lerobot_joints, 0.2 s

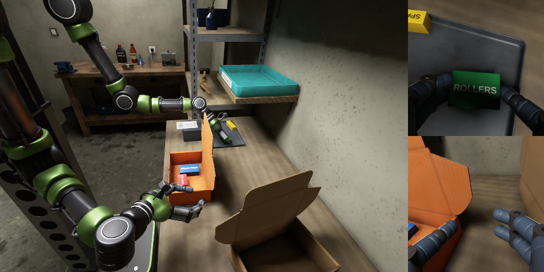R joints 43 -11 102 76 -107 12, 476 -285 141, 87 37 -34, 38 -92 -3, 44, tips 0 -31 145, 12 30 147, -12 30 147. L joints 1 13 75 41 -53 74, 689 189 29, 57 14 -81, 23 -97 0, 57, tips 0 37 145, 12 -36 146, -12 -38 146. Torso joints 736. Base. Camera 453 -649 599, 12 83 -55, 99 -13 1
{"right_j1.pos": 42.9, "right_j2.pos": -10.8, "right_j3.pos": 102.4, "right_j4.pos": 76.0, "right_j5.pos": -107.1, "right_j6.pos": 11.7, "right_grip.pos": 35, "right_thumb_x.pos": 0.0, "right_thumb_y.pos": -31.4, "right_thumb_z.pos": 145.4, "right_index_x.pos": 11.5, "right_index_y.pos": 29.7, "right_index_z.pos": 146.9, "right_middle_x.pos": -11.5, "right_middle_y.pos": 30.2, "right_middle_z.pos": 146.8, "left_j1.pos": 0.8, "left_j2.pos": 13.3, "left_j3.pos": 74.6, "left_j4.pos": 41.4, "left_j5.pos": -53.0, "left_j6.pos": 73.9, "left_grip.pos": 45, "left_thumb_x.pos": 0.0, "left_thumb_y.pos": 36.6, "left_thumb_z.pos": 145.3, "left_index_x.pos": 11.5, "left_index_y.pos": -36.4, "left_index_z.pos": 146.3, "left_middle_x.pos": -11.5, "left_middle_y.pos": -37.7, "left_middle_z.pos": 146.4, "t1.pos": 736.1, "forward.pos": 0.0, "left.pos": 0.0, "turn_left.pos": 0.0}

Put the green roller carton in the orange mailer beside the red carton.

{"right_j1.pos": 42.9, "right_j2.pos": -10.8, "right_j3.pos": 102.4, "right_j4.pos": 76.0, "right_j5.pos": -107.1, "right_j6.pos": 11.7, "right_grip.pos": 35, "right_thumb_x.pos": 0.0, "right_thumb_y.pos": -31.7, "right_thumb_z.pos": 145.4, "right_index_x.pos": 11.5, "right_index_y.pos": 29.7, "right_index_z.pos": 146.9, "right_middle_x.pos": -11.5, "right_middle_y.pos": 29.9, "right_middle_z.pos": 147.3, "left_j1.pos": 0.8, "left_j2.pos": 13.0, "left_j3.pos": 76.6, "left_j4.pos": 40.6, "left_j5.pos": -54.4, "left_j6.pos": 75.4, "left_grip.pos": 32, "left_thumb_x.pos": 0.0, "left_thumb_y.pos": 28.9, "left_thumb_z.pos": 144.4, "left_index_x.pos": 11.5, "left_index_y.pos": -31.3, "left_index_z.pos": 145.7, "left_middle_x.pos": -11.5, "left_middle_y.pos": -31.5, "left_middle_z.pos": 145.9, "t1.pos": 736.2, "forward.pos": 0.0, "left.pos": 0.0, "turn_left.pos": 0.0}
